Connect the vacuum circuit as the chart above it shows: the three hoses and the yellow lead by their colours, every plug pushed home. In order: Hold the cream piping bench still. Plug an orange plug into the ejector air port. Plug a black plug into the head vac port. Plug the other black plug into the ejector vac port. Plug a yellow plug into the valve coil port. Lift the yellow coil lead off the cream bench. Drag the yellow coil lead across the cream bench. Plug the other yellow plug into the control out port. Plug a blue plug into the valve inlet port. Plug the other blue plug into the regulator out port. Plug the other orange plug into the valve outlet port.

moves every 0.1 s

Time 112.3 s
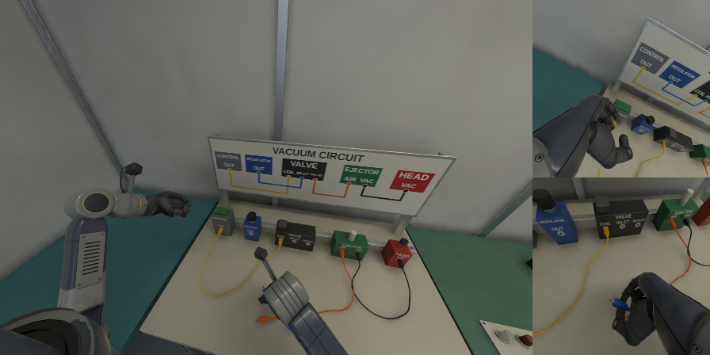C533 R499649315446584503570543557001t518535605i519557607m506545563r489543556l478542551e552636248 L437600357581558508529472409014t517474606i517432608m506457574r490460566l478461559e405620275

R522500519491524514500
R523501519491524514500
R523503519492523514500
R522504519492523514500
R522505519491524514500
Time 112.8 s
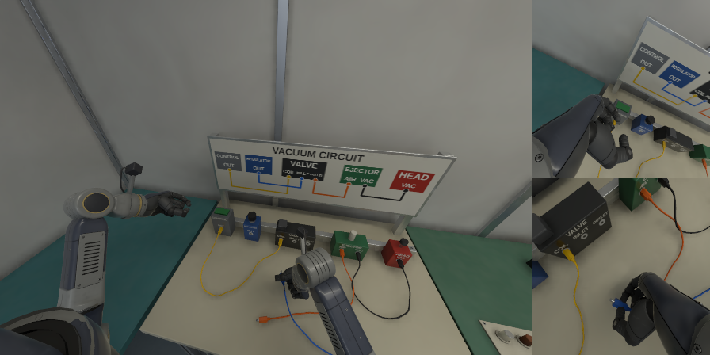C533 R510650327429568519571569515001t518535605i519557607m506545563r489543556l478542551e552635250 L437599357581558508529472409014t517474606i517432608m506457574r490460566l478461559e405620275

R520505518492522513500
R517504515494518511500
R513503510495513508500
R507501504498507504500
hold
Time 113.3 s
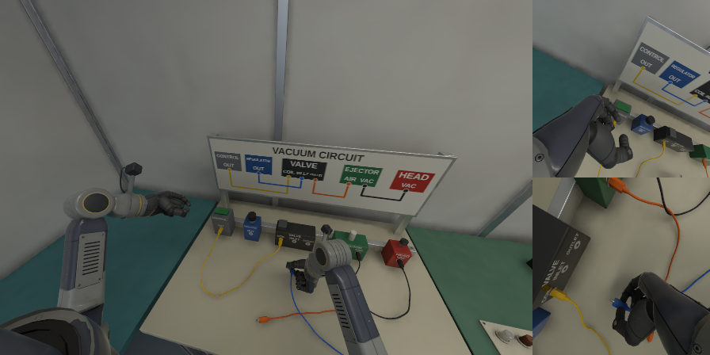C533 R518652335426558534557581487001t518535605i519557607m506545563r489543556l478542551e553635252 L437600357581558508529472409014t517474606i517432608m506457574r490460566l478461559e405620275

hold
hold
hold
R504500519499500500500
R508500539
